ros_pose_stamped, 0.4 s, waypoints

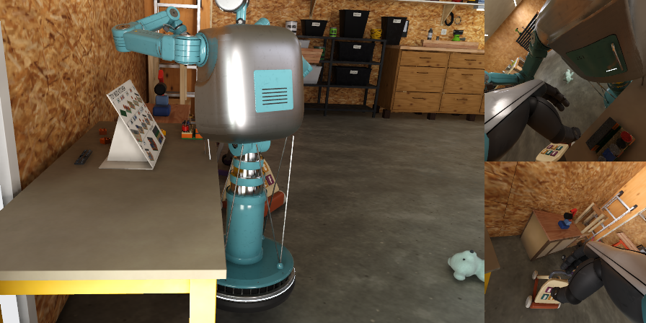R 500 -329 1036, 0 0 -100, 100 -9 0, 40, tips 15 19 124, 21 74 125, 4 74 125. L 391 44 1057, 0 -1 -100, 61 79 -1, 48, tips 15 -15 124, 21 -78 125, 4 -79 125. Base. Camera -1288 976 1223, 77 -56 -31, -58 -81 5
right_pose: {position: {x: 0.5002, y: -0.3291, z: 1.0357}, orientation: {x: 0.737, y: 0.676, z: 0.000, w: 0.001}}
right_gripper: {position: 0.0401}
right_thumb: {thumb_x: 0.0147, thumb_y: 0.0191, thumb_z: 0.1240}
right_index: {index_x: 0.0208, index_y: 0.0741, index_z: 0.1254}
right_middle: {middle_x: 0.0042, middle_y: 0.0743, middle_z: 0.1252}
left_pose: {position: {x: 0.3910, y: 0.0440, z: 1.0571}, orientation: {x: 0.322, y: 0.947, z: -0.004, w: 0.001}}
left_gripper: {position: 0.0481}
left_thumb: {thumb_x: 0.0148, thumb_y: -0.0154, thumb_z: 0.1243}
left_index: {index_x: 0.0211, index_y: -0.0782, index_z: 0.1254}
left_middle: {middle_x: 0.0042, middle_y: -0.0788, middle_z: 0.1252}
base: {forward: 0.0000, left: 0.0000, turn_left: 0.000}

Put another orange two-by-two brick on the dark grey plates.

right_pose: {position: {x: 0.5003, y: -0.3292, z: 1.0356}, orientation: {x: 0.737, y: 0.676, z: 0.000, w: 0.001}}
right_gripper: {position: 0.0403}
right_thumb: {thumb_x: 0.0148, thumb_y: 0.0184, thumb_z: 0.1240}
right_index: {index_x: 0.0207, index_y: 0.0743, index_z: 0.1255}
right_middle: {middle_x: 0.0045, middle_y: 0.0744, middle_z: 0.1252}
left_pose: {position: {x: 0.4298, y: 0.1858, z: 1.0488}, orientation: {x: 0.204, y: 0.979, z: -0.002, w: -0.002}}
left_gripper: {position: 0.0478}
left_thumb: {thumb_x: 0.0150, thumb_y: -0.0152, thumb_z: 0.1243}
left_index: {index_x: 0.0209, index_y: -0.0781, index_z: 0.1254}
left_middle: {middle_x: 0.0042, middle_y: -0.0786, middle_z: 0.1252}
base: {forward: 0.0001, left: -0.0002, turn_left: 0.000}
